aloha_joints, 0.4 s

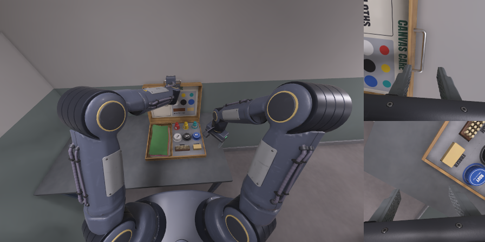R joints -24 29 -25 112 -13 42 62, 421 -206 167, 0 0 -100, 78 63 0, 79. L joints -39 41 -16 86 -107 28 20, 686 23 389, 94 1 -34, 34 0 94, 41. Torso joints 569. Base. Head -3 49. Camera 51 -5 780, 66 -3 -75, -5 -100 0
[-0.675, 0.711, -0.288, 1.507, -1.859, 0.494, 0.356, 0.37, -0.413, 0.502, -0.443, 1.953, -0.219, 0.741, 1.075, 0.71, 0.569, 0.000, 0.000, 0.000, -0.049, 0.851]

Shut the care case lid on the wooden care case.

[-0.675, 0.712, -0.288, 1.507, -1.859, 0.494, 0.356, 0.37, -0.349, 0.387, -0.411, 1.977, -0.277, 0.806, 0.828, 0.77, 0.569, 0.000, 0.000, 0.000, -0.047, 0.851]
